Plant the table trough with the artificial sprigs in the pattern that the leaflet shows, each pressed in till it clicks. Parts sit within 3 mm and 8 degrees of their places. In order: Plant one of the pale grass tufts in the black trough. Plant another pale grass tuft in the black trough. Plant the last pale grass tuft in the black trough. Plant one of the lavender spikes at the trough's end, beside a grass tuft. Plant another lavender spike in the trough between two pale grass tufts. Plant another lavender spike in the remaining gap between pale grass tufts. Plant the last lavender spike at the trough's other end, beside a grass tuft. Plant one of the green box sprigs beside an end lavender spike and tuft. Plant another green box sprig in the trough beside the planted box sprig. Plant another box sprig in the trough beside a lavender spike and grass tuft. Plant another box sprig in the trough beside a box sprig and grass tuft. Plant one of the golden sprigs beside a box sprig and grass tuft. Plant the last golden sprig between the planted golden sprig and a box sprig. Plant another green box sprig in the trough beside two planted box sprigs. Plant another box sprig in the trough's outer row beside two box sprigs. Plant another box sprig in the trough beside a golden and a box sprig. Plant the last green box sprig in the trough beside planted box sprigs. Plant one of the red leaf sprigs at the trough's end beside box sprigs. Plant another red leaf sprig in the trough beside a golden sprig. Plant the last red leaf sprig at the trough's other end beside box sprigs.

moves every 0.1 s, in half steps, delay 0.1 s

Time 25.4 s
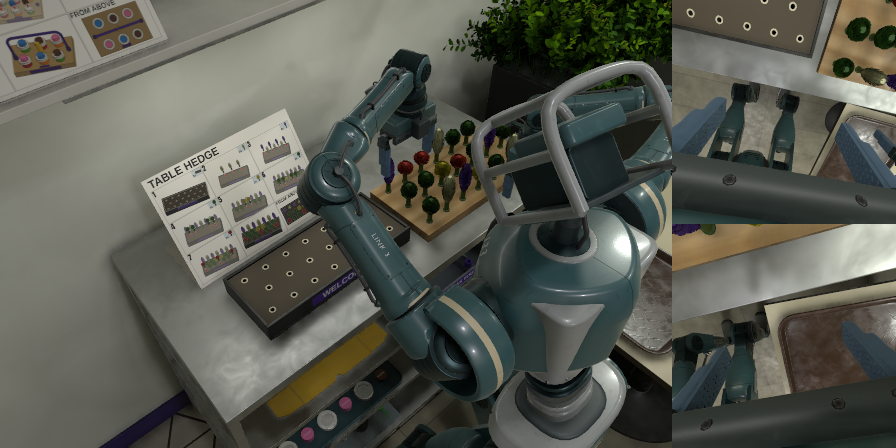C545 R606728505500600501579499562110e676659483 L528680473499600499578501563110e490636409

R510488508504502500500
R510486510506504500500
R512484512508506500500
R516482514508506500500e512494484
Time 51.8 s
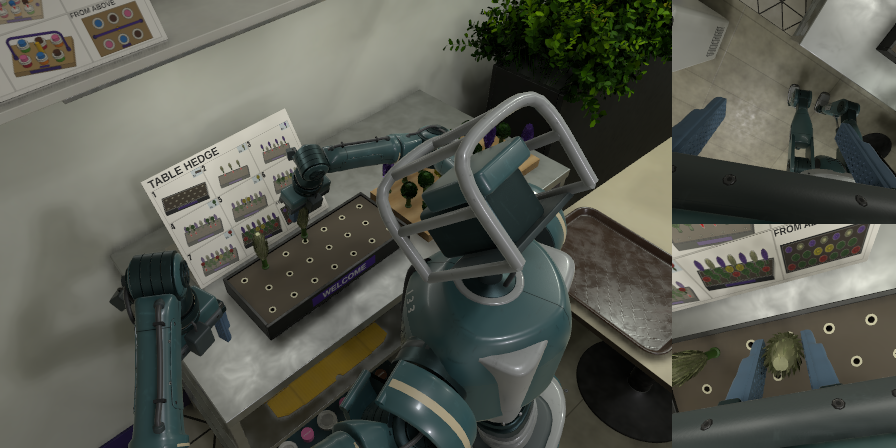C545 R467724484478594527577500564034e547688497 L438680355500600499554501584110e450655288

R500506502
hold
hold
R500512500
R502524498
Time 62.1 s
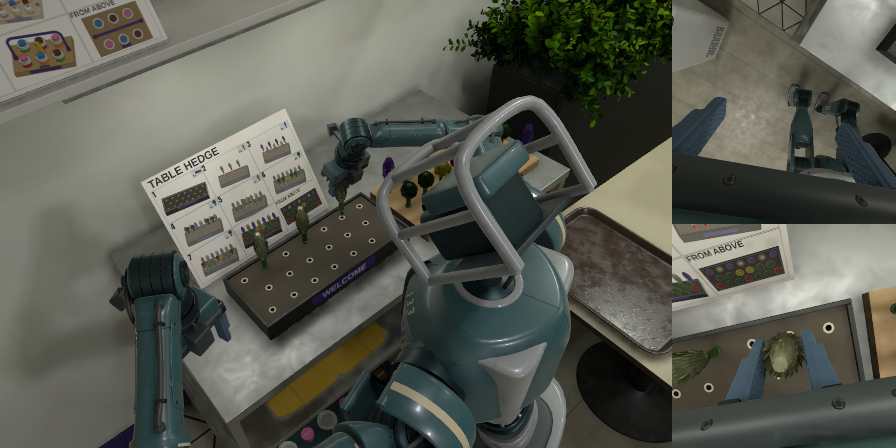C545 R491722503478594526577500564034e574687502 L438680355500600499554501584110e451655288

R498516504
hold
hold
hold
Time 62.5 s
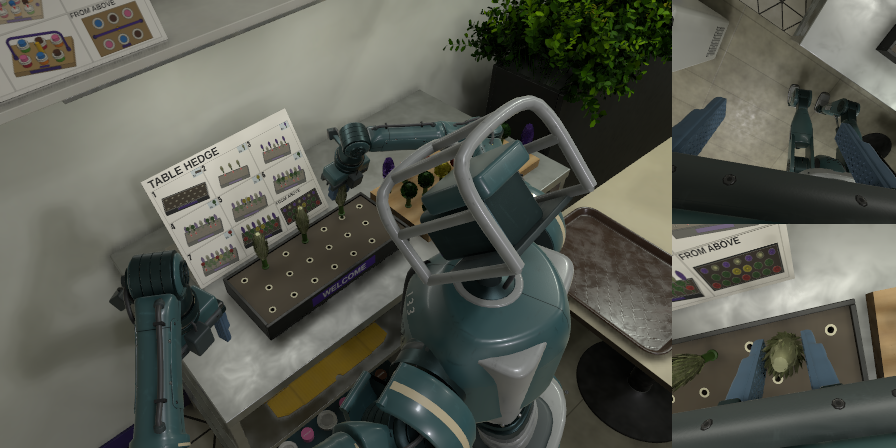C545 R490725504478594526577500563034e575688502 L438680355500600499554501584110e451655288

R500512498
R502522498
R502530500
R500528500
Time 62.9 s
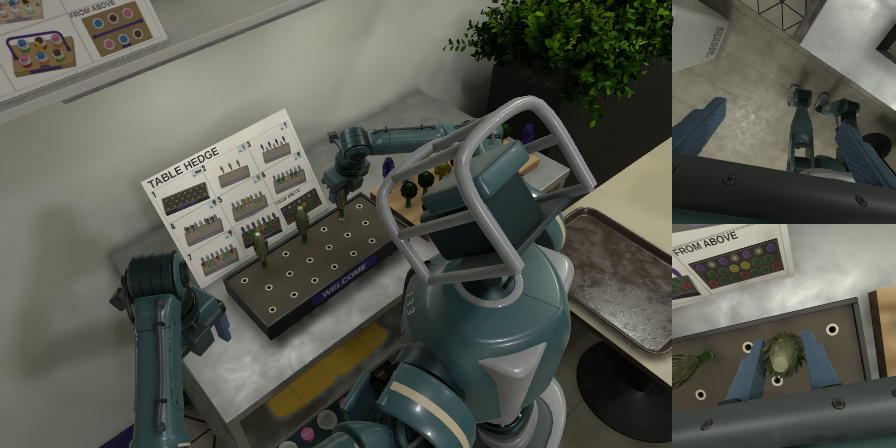C545 R490729504478594527577500564034e575689502 L438680355500600499554501584110e451655288

R500522500
R500520498
R500508498
R500496498
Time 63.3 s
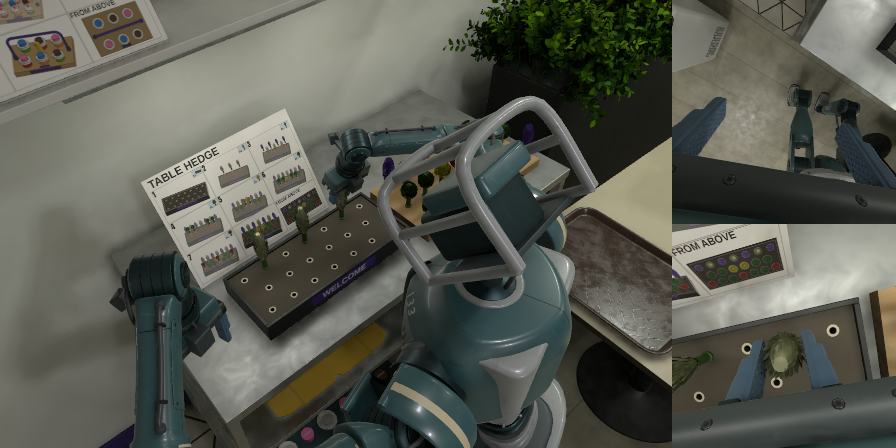C545 R490729504478594527577500563034e575689502 L438680355499600499554501584110e451656288

R500492498
hold
hold
hold
R500492498500498498510
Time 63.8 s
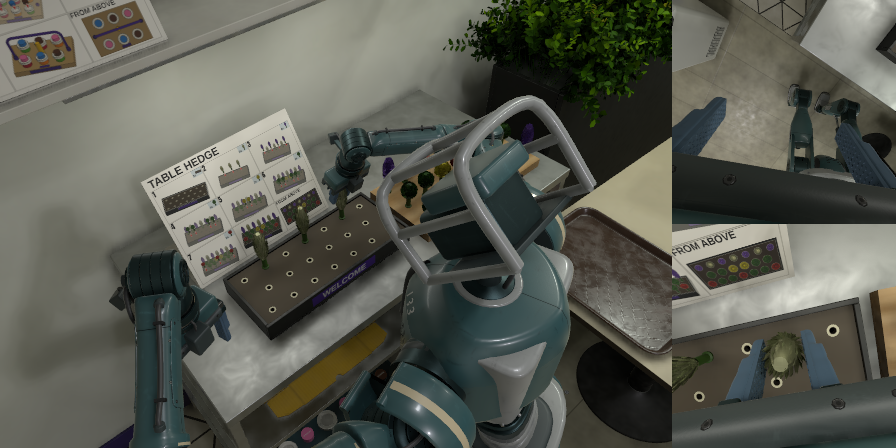C545 R490729504478594526577500563034e575689502 L438680355500600499554501584110e451655288

hold
hold
hold
R502500502
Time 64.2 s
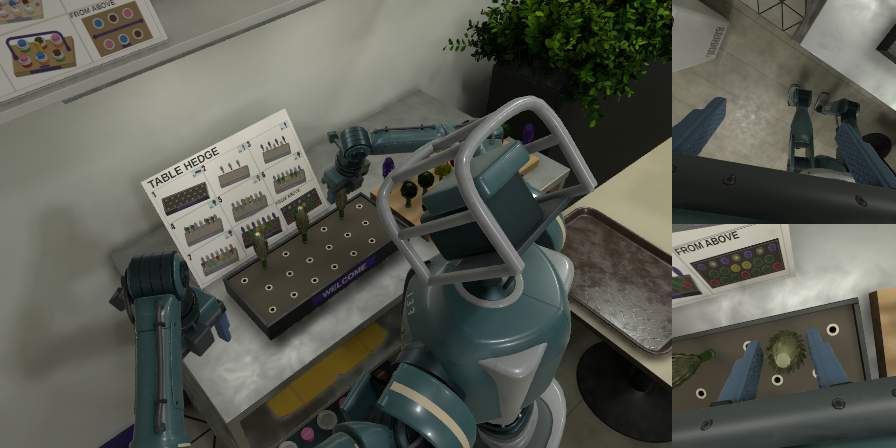C545 R490728503478594526577500564044e575689502 L438680355499600499554501584110e451655288

R502482500
R502462500
R510440502
R526430506500502500500
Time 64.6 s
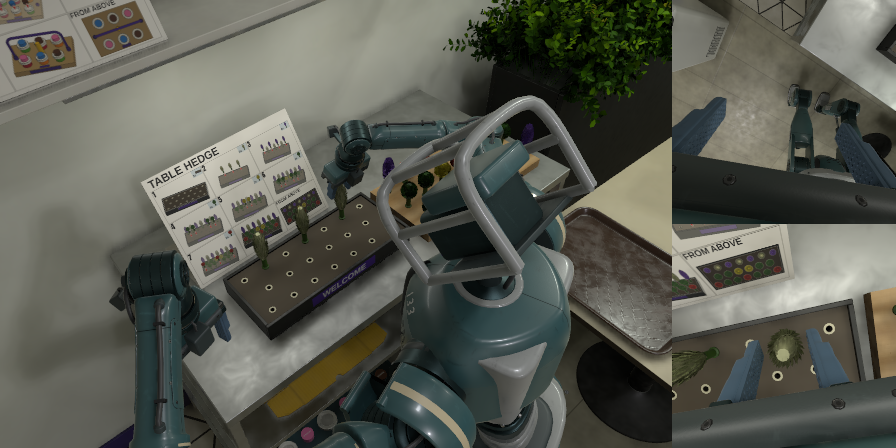C545 R491722504478594526577500564044e575688502 L438680355500600499554501584110e451655288

R556440510
R584462514
R604484516
R608504516
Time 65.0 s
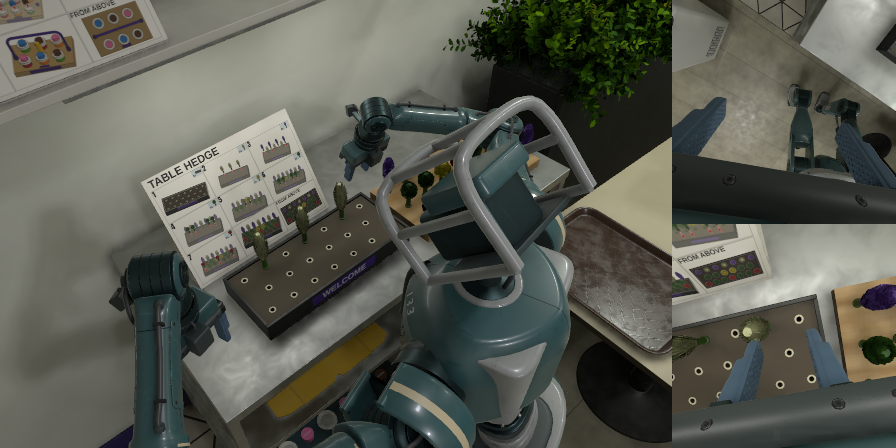C545 R508711506478594527577500564044e591683501 L438680355500600499554501584110e451655288

R606510518500502500500
R608510518
R610510518
R610510518e606474430
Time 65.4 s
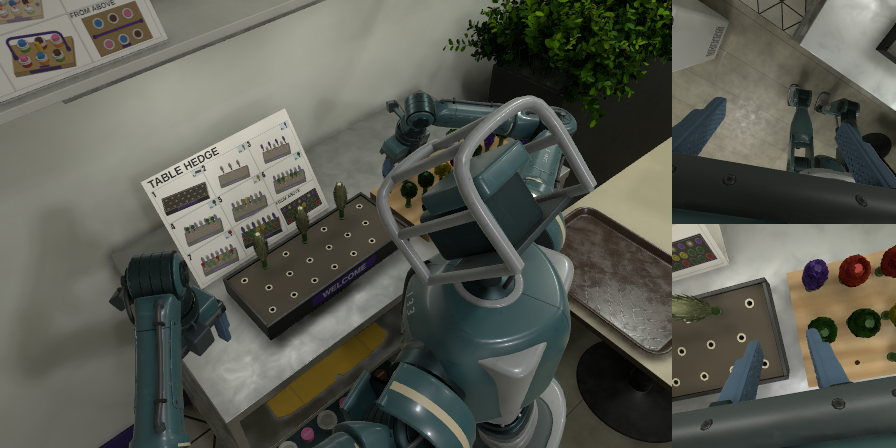C545 R529713510478594527578500563044e610679494 L438680355500600499554501584110e451655288

R608510518498502498500
R610510518
R610510516
R606510516
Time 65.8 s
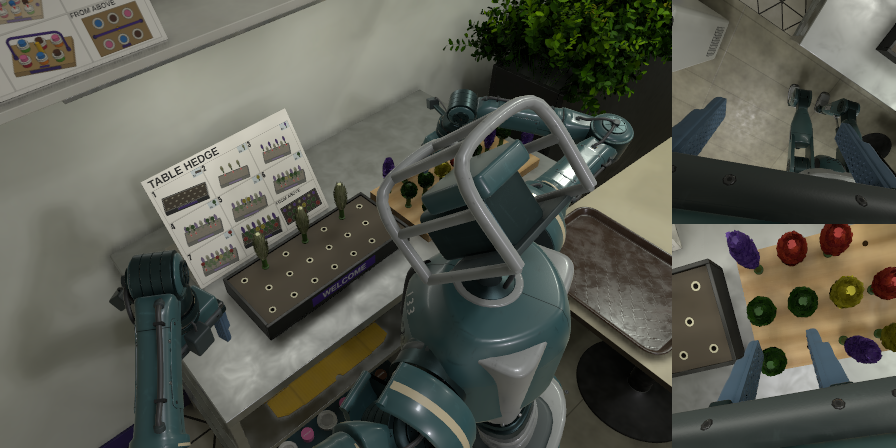C545 R553715513479594526578500562044e632673476 L438680355500600499554501584110e451655288

R596512516
R582514514500502500500
R562514510e522502454
R542510508e514508472
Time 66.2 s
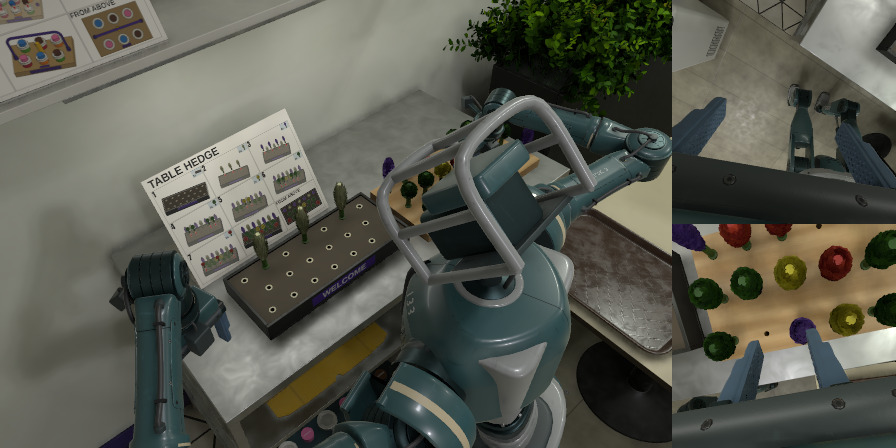C545 R573718516478594527579501562044e645671457 L438680355500600499554501584110e451656288

R522506504
R508502502
hold
hold
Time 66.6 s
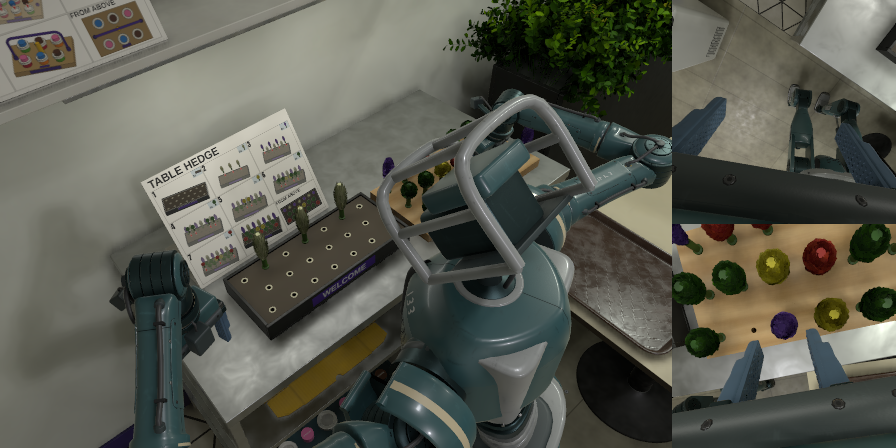C545 R576719517478594527579501562044e646672455 L438680355499600499554501584110e450655288

R496520502
R492540508500500498500
R488556514
R486562516
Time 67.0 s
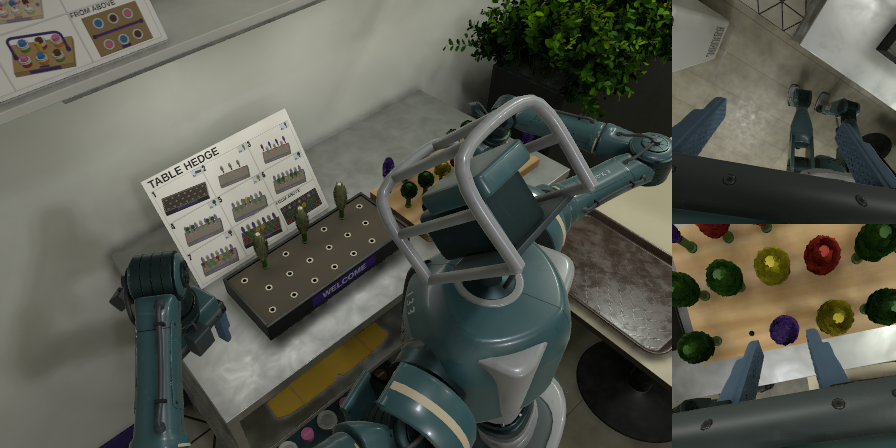C545 R575726519479594527579500562044e644672458 L438680355500600499554501584110e451655288

R488554514
R492536510
R496518506
hold
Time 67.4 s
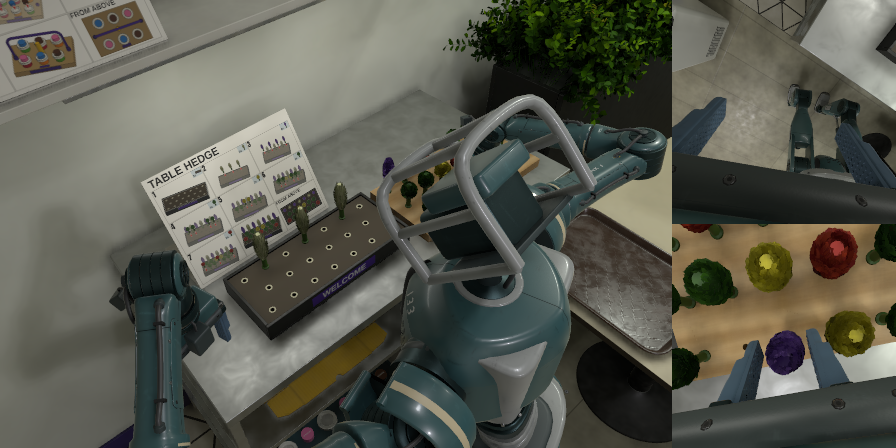C545 R573735521479594526579500561044e643672461 L438680355500600499554501584110e451655288

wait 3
R500500500500500500460
R500500500500500500460
R500500500500500500460
R500500500500500500466
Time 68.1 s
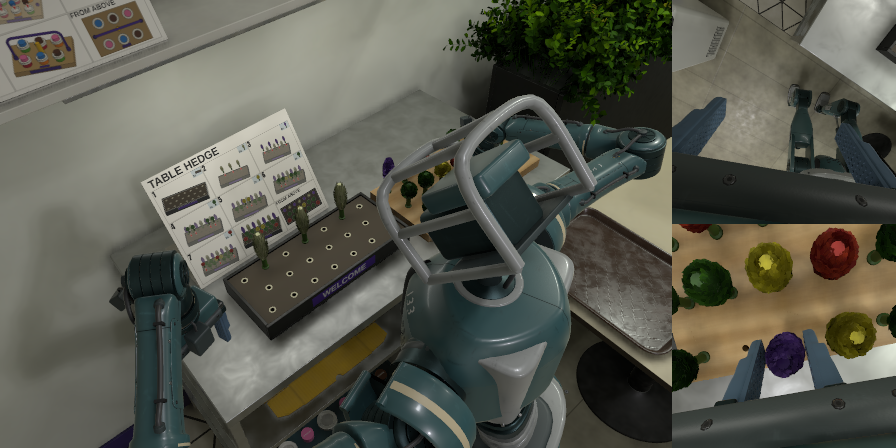C545 R573735521479594527579500561034e642672461 L438680355500600499554501584110e451655288

hold
hold
R500490500
R500472500e504504494
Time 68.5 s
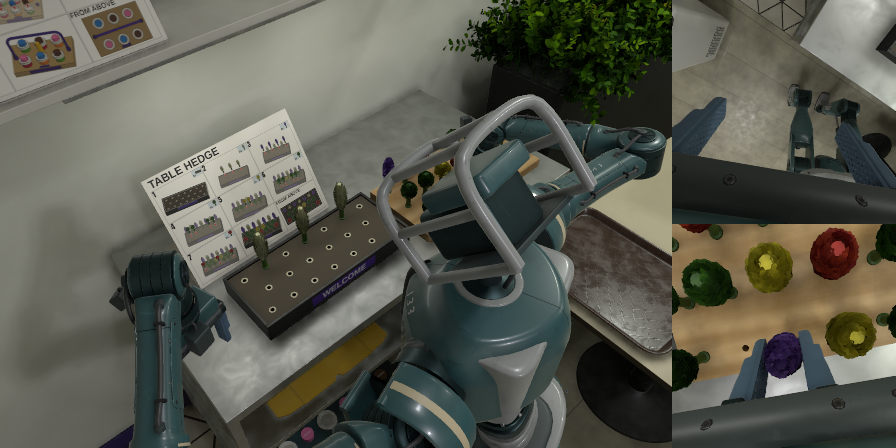C545 R573735521479594527579500561030e642672461 L438680355500600499554501584110e450655288

R494452496e504508496
R482434492
R460430482
R434442468500500500500
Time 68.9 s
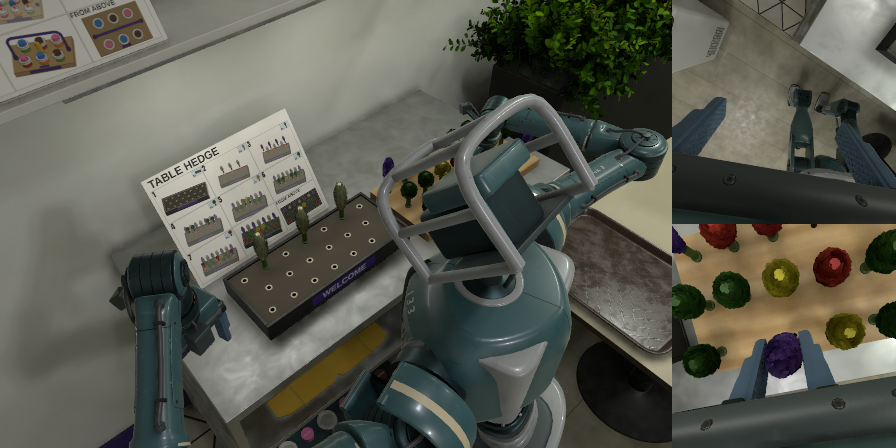C545 R569722519479594527579500561030e642672463 L438680355499600499554501584110e451655288

R414448460
R410454460
R408458458
R406464456
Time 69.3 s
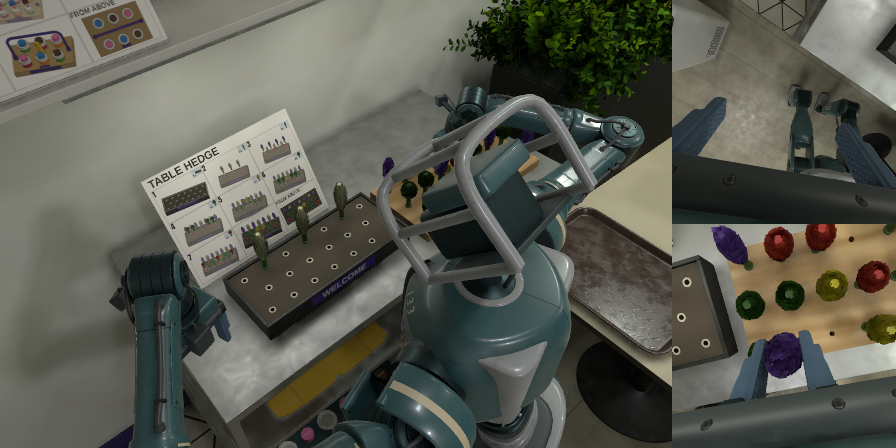C545 R550711510480594527579500561030e632673476 L438680355499600499554501584110e450655288

R404470454
R402478454500498502500
R400482454
R400482454
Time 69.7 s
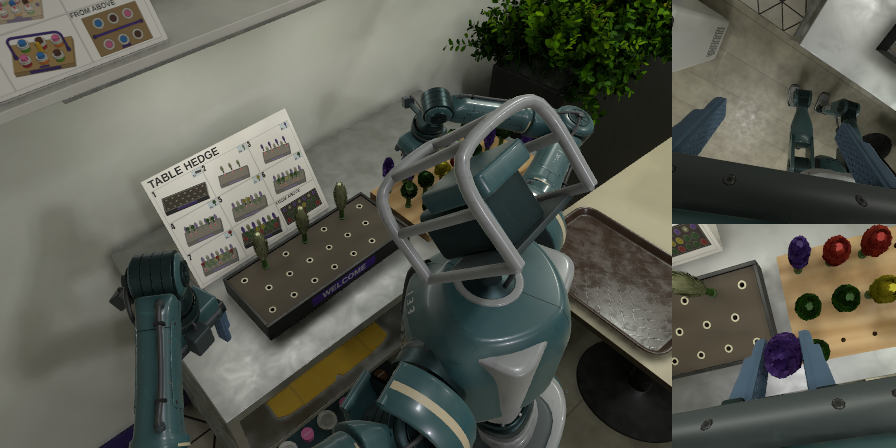C545 R531706501479594527578500562030e617676489 L438680355499600499554501584110e451655288

R400480452
R402482452
R402482452e372498525
R402482452e382476511 Le502500500
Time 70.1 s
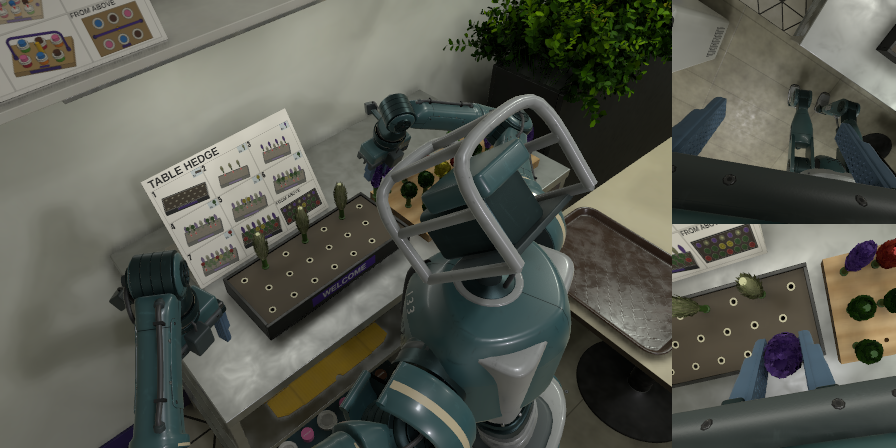C545 R510702491479594527578500562030e589681501 L438680355499600499554501584110e451655288

R402482454e396458500
R400482452500498502500e402446490
R402482452e410442482
R404482454e408454474
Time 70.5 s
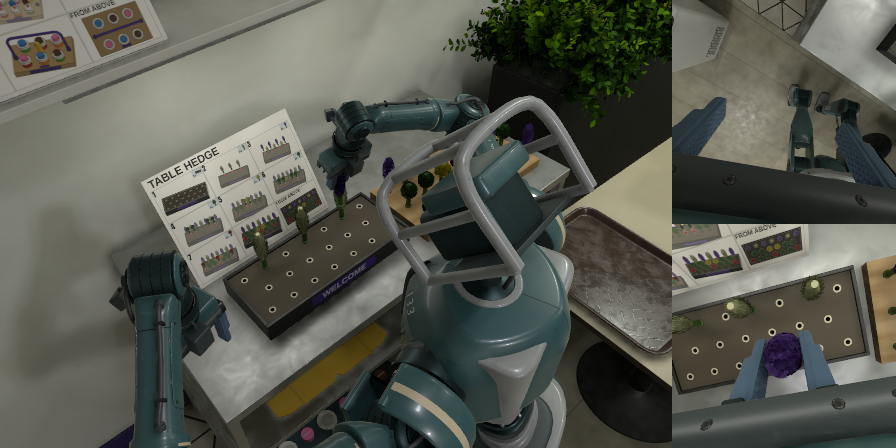C545 R486697480479594527578499562030e559670500 L438680355500600499554501584110e451655288

R402482454e402468466
R402482454500498500500
R402482454
R404484454
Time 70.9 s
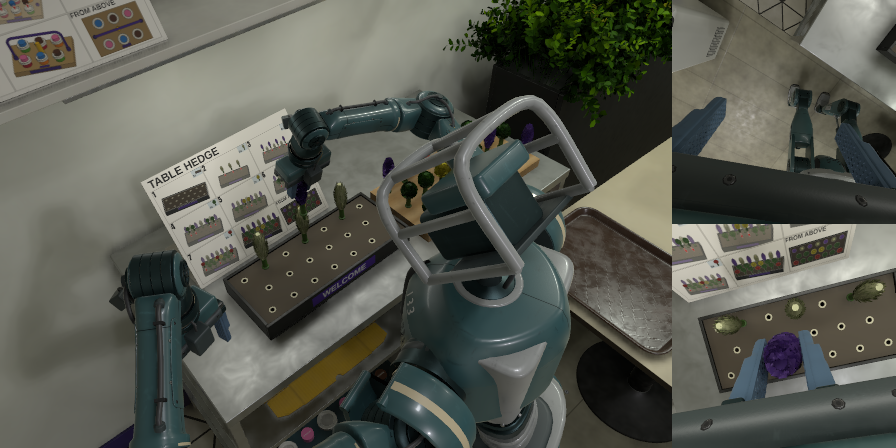C545 R467694471480594527578499563030e543664494 L438680355499600499554501584110e451655288

R404486454500498502500
R402486454
R408508456
R422544462e446510446
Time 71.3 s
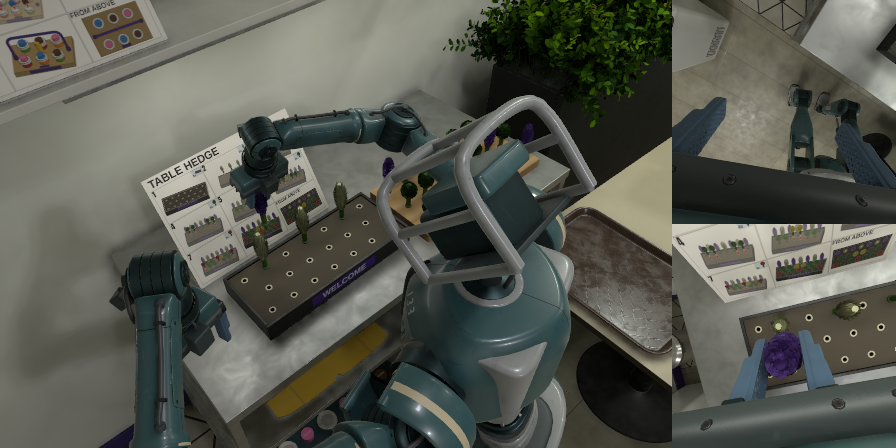C545 R446690461479594527578499563030e523661480 L438680355499600499554501584110e451655288

R438576472
R456594482
R468600488
R476590490
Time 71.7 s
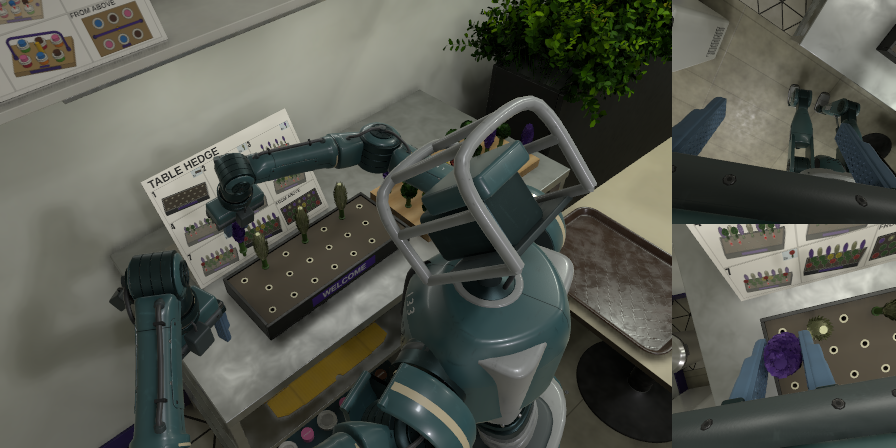C545 R433709455479594527578499563030e512669470 L438680355500600499554501584110e451655288

R484576492
R492554496
R498532500
R500514500
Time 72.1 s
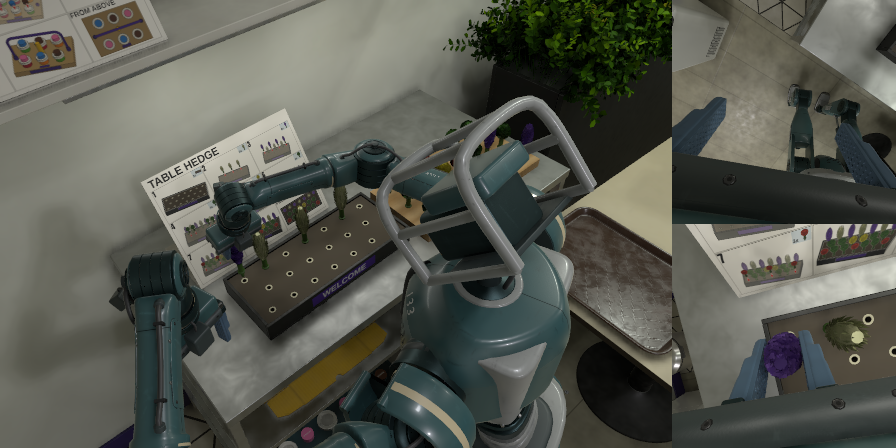C545 R431721454479594527578500563030e511675469 L438680355500600499554501584110e451655288

R500502500500498500500
R500500500
hold
R502502500
R502504500
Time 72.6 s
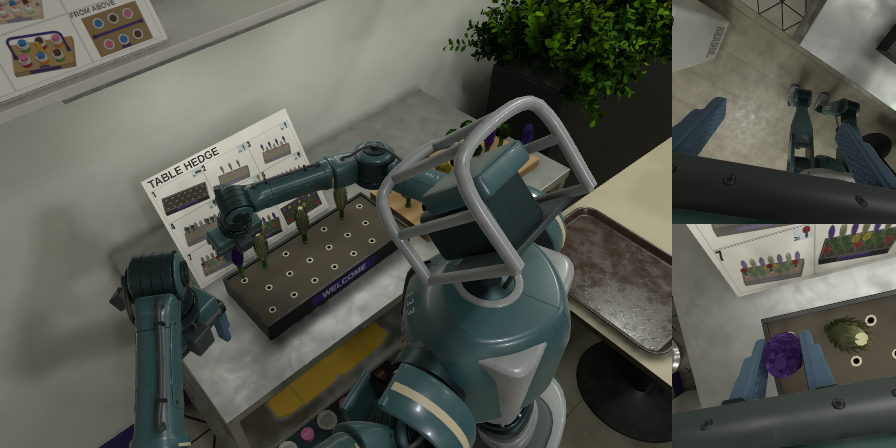C545 R431722454478594527577500564030e511676469 L438680355500600499554501584110e451655288

R502512502
R500520504
R498520504
hold
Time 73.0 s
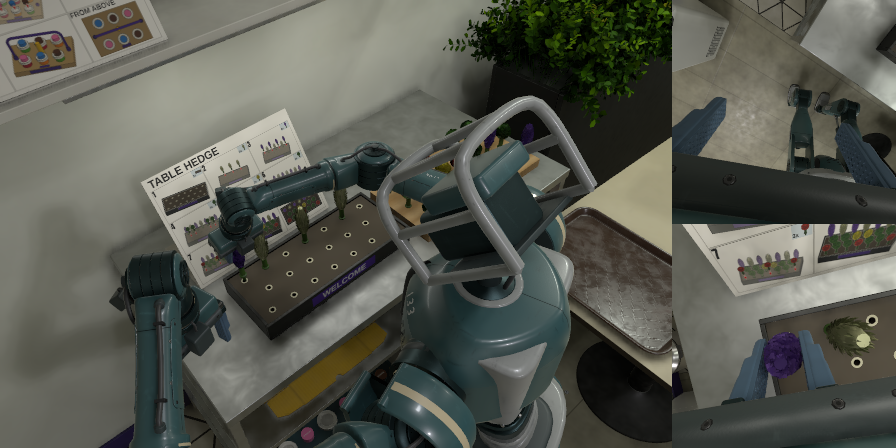C545 R431725454478594527577500564030e511678470 L438680355500600499554501584110e451655288

R500504502
hold
hold
R500512500
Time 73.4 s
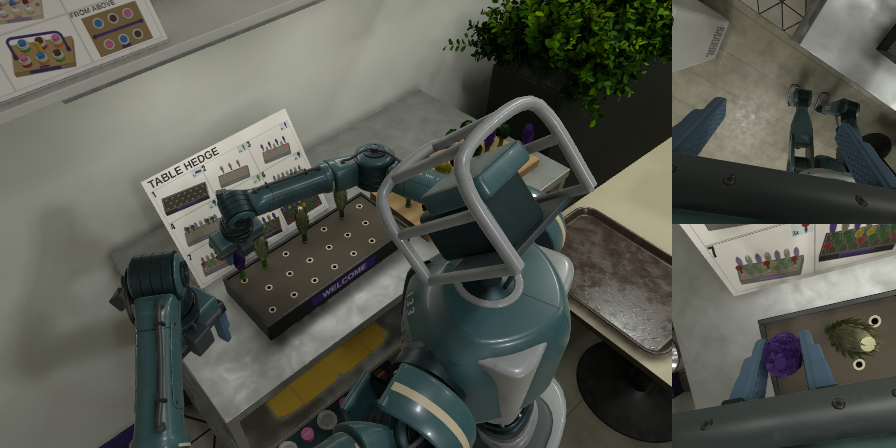C545 R431726455478594526577500564030e511679470 L438680355500600499554501584110e451655288

R500524498
R500530498
R500526500e498506498
R500526500
